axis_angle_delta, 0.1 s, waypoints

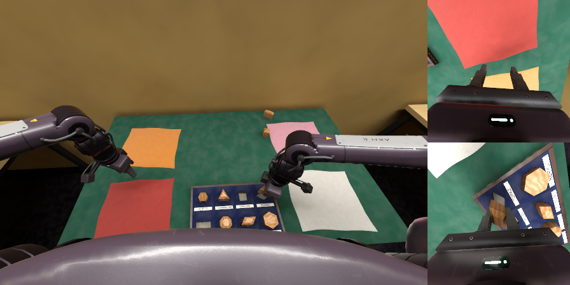R 325 -215 896, 0 0 -100, -92 40 0, 29. L 379 349 943, 0 0 -100, 30 95 0, 53. Base. Head 0 54. Camera 127 0 1505, 58 0 -82, 0 -100 0

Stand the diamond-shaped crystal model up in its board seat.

right position: -0.2 -0.4 -2.8; rotation: -0.02 0.06 -1.00 1.0; gripper: 2.3
left position: 0.0 0.1 0.0; rotation: -0.93 -0.30 0.18 0.1
base: -0.1 0.0 0.0
head: -0.1 0.0
